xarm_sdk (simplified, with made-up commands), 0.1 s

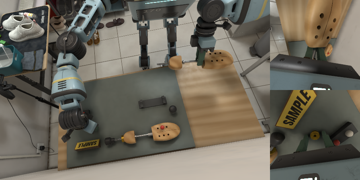R 675 -390 26, -1 -1 -100, -48 -88 2, 46. L 455 120 181, 43 0 -90, 90 0 43, 15. Base. Camera 793 -101 787, -35 -8 -93, 4 99 -10
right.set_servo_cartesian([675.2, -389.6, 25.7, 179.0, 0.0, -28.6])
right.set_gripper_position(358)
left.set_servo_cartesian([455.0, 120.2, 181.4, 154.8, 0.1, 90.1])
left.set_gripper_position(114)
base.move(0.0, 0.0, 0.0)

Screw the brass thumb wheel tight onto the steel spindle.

right.set_servo_cartesian([675.2, -389.6, 22.7, 179.0, -0.1, -28.6])
left.set_servo_cartesian([454.6, 120.2, 182.6, 154.7, 0.1, 90.1])
left.set_gripper_position(0)
base.move(-0.1, 0.1, 0.0)
